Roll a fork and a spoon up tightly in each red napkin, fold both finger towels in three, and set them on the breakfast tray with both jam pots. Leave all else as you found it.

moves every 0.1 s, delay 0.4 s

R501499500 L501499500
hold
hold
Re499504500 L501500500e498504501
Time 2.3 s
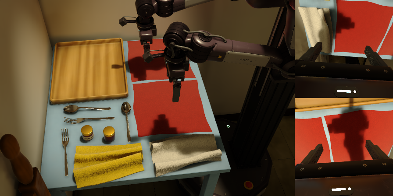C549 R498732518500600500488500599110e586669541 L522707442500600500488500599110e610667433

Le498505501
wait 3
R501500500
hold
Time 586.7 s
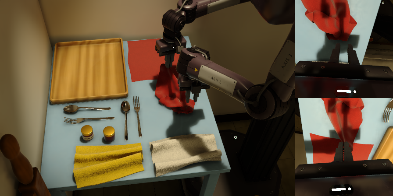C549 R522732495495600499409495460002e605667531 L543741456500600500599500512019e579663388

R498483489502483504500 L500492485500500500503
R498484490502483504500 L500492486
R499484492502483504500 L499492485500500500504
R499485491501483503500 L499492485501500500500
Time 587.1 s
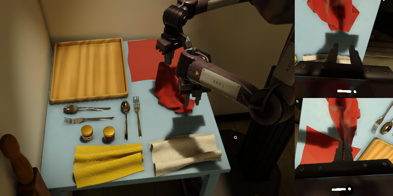C549 R521724490491600498423492437002e604667530 L542738449500600500599500512028e581662384

R499485492502483503500 L499492485503500501503
R499485493503484504500 L499491485505500501500
R499485493503484504500 L499491485506500501500
R499486494503483503500 L499490486507500501500
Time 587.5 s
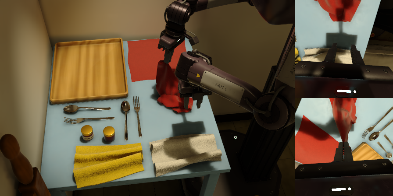C549 R520717486486599498443490419002e602667530 L542735443500600500599500512035e582660379

R499487495503483502500 L499490487507500501505
R499487496503484503500 L499491487508500501500
R499487496503484503500 L499491487509500501500
R499487497504483503500 L499490489509500501500
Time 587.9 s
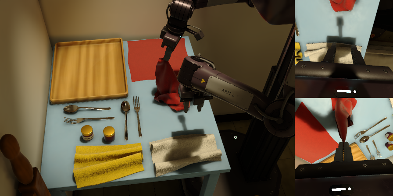C549 R519710482481598498465491407002e601668528 L541731436499600507599500512038e586657371

R499487497505483503500 L498490490509500501500
R499487497505484503500 L499491492509500501500
R499487497504484503500 L498491493508500501503
R499487497504484504500 L499491494507500501500
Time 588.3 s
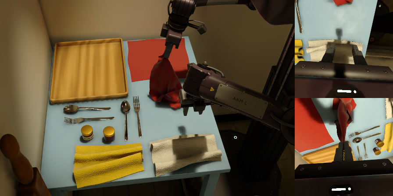C549 R518705480478597497491495401002e601668524 L540727430498598519599500512043e591651361

R499488498505484504500 L499492495507500501500
R499488498505484504500 L499492496507500502500
R499488498505484504500 L498492497507499502500
R499489499505484504500 L499492497506499502500
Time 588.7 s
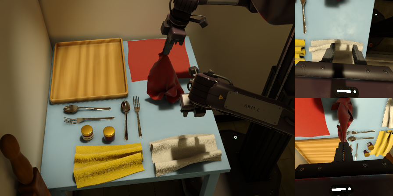C549 R517700478474597498513501401002e600668519 L539724426496595530599500512043e596646354

R499489499505484504500e497501504 L499492497506499503500
R499489499505484505500e497501509 L498492497506499503500
R499489499505484505500e497500506 L498492498506498503500
R499490500505484504500 L499493500506498503500
